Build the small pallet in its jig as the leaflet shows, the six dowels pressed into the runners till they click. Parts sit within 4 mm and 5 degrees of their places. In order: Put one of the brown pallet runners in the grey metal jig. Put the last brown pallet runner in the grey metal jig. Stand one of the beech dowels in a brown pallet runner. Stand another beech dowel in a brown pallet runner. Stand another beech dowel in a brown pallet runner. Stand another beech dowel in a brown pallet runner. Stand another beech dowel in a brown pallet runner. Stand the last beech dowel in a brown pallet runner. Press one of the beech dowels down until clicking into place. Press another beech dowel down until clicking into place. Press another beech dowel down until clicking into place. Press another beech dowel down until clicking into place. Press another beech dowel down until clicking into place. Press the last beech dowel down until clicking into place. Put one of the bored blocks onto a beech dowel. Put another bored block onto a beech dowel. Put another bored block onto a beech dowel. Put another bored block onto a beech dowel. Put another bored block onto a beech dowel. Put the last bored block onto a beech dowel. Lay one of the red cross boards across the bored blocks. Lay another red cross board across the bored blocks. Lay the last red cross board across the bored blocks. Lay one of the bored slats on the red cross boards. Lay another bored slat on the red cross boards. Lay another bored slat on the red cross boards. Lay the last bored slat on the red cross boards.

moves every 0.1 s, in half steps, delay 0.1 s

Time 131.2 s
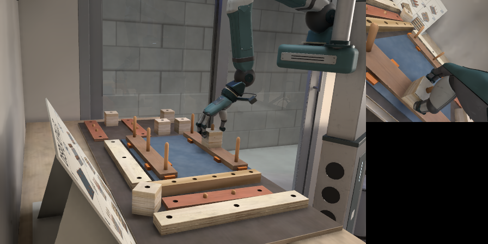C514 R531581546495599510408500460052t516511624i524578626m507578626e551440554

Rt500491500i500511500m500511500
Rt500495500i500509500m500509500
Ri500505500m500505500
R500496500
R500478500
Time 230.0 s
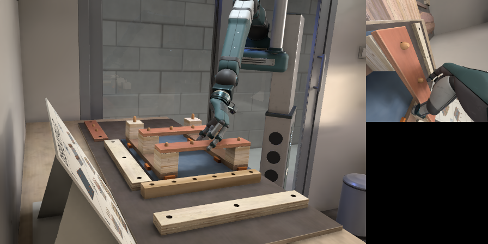C514 R521575495445582482529499404048t515504624i515590626m506544570e559464586

R483446515501506497500
R458446538501514494500
R435460559499520491500
R422478571501524490500
R416490577501526490500
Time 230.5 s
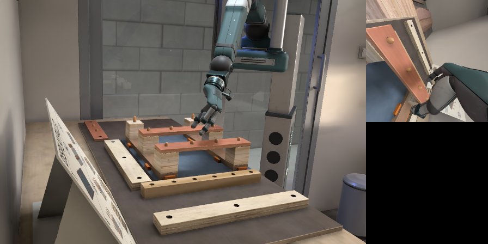C514 R514564502447584487521498402047t515504624i515590626m506544574e556453590

R413496577500528488500
R413498579500530488500
R413498579500528488500
R413498579499528491500
R413498579498530489500
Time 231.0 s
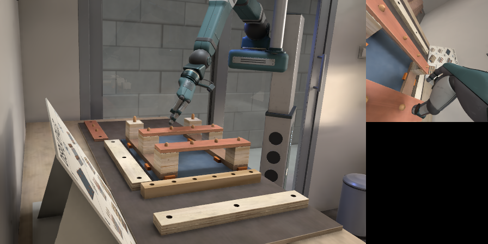C514 R493563522454589499496497400047t515504624i515590626m506544574e545447599

R411498580498530489500
R411498580498530489500
R411498580496530490500
R411498580496530490500
R411500580498530492500
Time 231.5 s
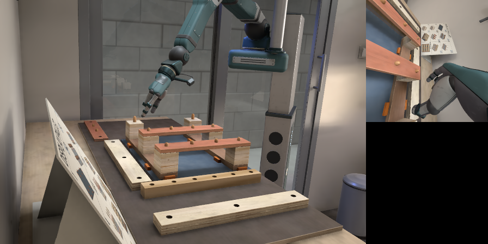C514 R472563542463593508469496405047t515504624i515590626m506544574e535446608

R411500580498530492500
R414508581496530490500
R414522578496528490500
R418536576496528493500
R418540576496526493500
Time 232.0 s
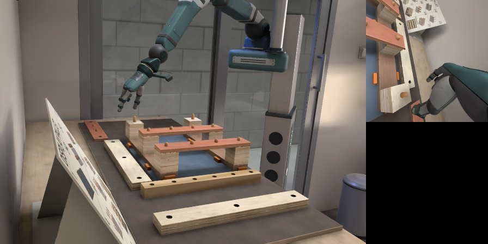C514 R450565562474596513445497416047t515504624i515590626m506544574e524449617

R421538577496526493500
R421538577496526493500
R421540577494528494500
R421542577494526494500
R421540574494526494500
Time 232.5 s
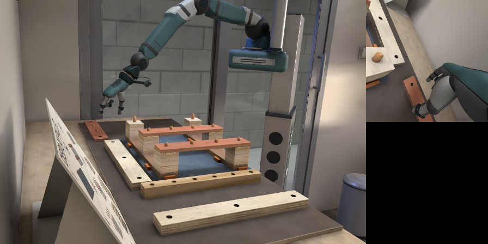C514 R430575581485598514426498432047t515504624i515590626m506544574e514463626

R425536572494524494500
R437530562495520496500
R452524548496514498500
R469516530497510499500
hold
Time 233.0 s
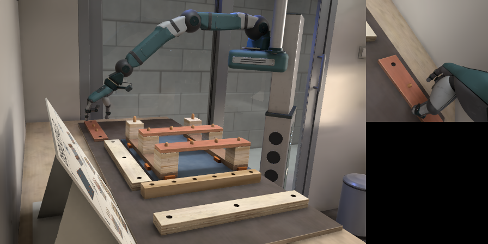C514 R413584598493599512415500448047t515504624i515590626m506544574e508481635

hold
hold
hold
R498520501
R497538499500498500500
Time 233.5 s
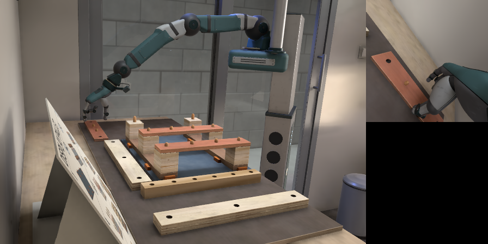C514 R412585599493599512414500450047t515504624i515590626m506544574e507483636

R500546500
R500538500
R501532502500500500500
R500524500
R500514500
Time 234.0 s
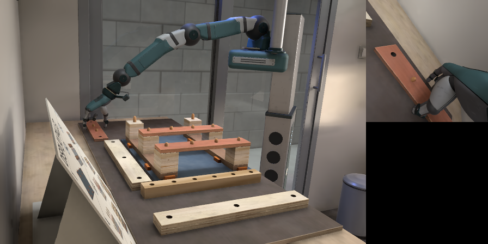C514 R411595599493599512414500449047t515504624i515590626m506544574e508495636

hold
hold
hold
Rt500506500i500496500
hold
Ri500496500
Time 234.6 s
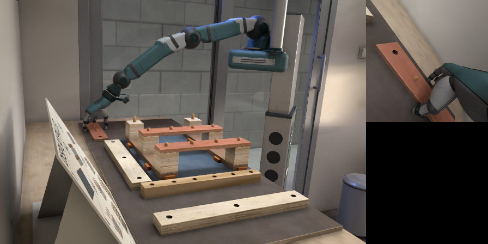C514 R411596599493599512414500449045t515506624i515589626m506544574e509497636

Rt500505500i500495500
hold
Rt500504500i500495500
Rt500498500i500495500
Ri500495500
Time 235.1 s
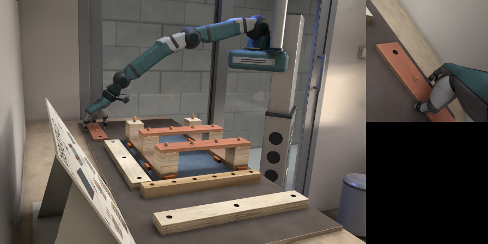C514 R411596599493599512414500449035t515513624i515582626m506544574e509497636

Rt500502500i500497500
Rt500509499i500494499m500500498
Rt500514499i501489499m500500497
Rt500513499i501488499m500500497
R500488500t500514499i501486498m500500497
R502466499m500500497
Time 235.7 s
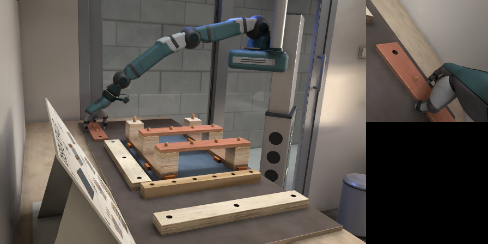C514 R411596599493599512414500449033t515514624i515579625m506544571e509497636

R512438497498502501500i501486498m500500497
R534420493493504500500t501514498m500500497
R552414489490508499500
R564414486489508497500m500500497
R574422483488510496500
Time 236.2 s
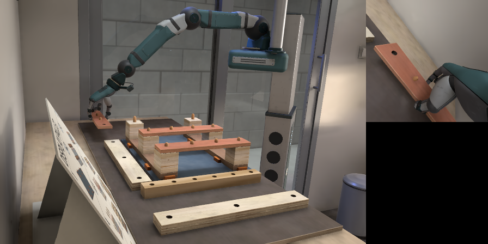C514 R417581598493599508412497452033t515514624i515579625m507544566e508473635

R582432480486510497500
R591444480483512496500m500501498
R597454478482512494500
R599462477482512494500
R599464474482510494500
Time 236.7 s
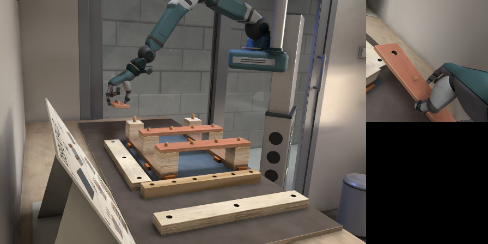C514 R439565593495600496408493461033t515514624i515579625m507545563e517446633

R600466476482510494500
R602466475481510493500
R602466475481508493500
R601466473481508493500
R601466473481506493500
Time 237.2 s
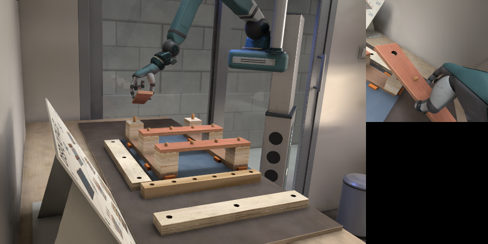C514 R464556587498598480405492471033t515514624i515579625m507545563e528430630

R601466473481506493500
R601466473480504491500
R601466473482504490500
R601466473482502490500
R603466472482502490500
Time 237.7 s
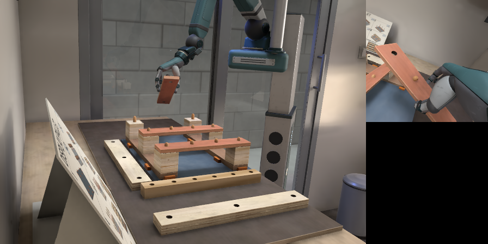C514 R490547580503593464403494477033t515514624i515579625m507545563e541419629

R601468473482500490500
R595470475484500489500
R580474477487498490500
R560480482489498493500
R539488488492498495500
